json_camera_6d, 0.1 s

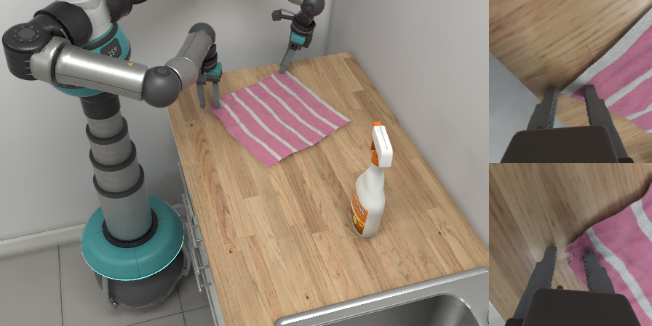R -99 -168 1570, 4 69 73, 99 9 -14, 30. L 120 -297 1693, -31 65 69, -16 69 -71, 29. Camera 1043, 1 -69 -73
{"right": {"position": [-0.099, -0.168, 1.570], "rotation": [0.164, -0.722, 0.672, 0.986, 0.089, -0.144], "gripper": 0.030}, "left": {"position": [0.120, -0.297, 1.693], "rotation": [0.938, 0.328, 0.109, -0.157, 0.685, -0.711], "gripper": 0.029}}

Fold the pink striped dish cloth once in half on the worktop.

{"right": {"position": [-0.098, -0.167, 1.573], "rotation": [0.163, -0.722, 0.672, 0.986, 0.090, -0.144], "gripper": 0.030}, "left": {"position": [0.120, -0.295, 1.695], "rotation": [0.938, 0.329, 0.109, -0.158, 0.685, -0.712], "gripper": 0.029}}
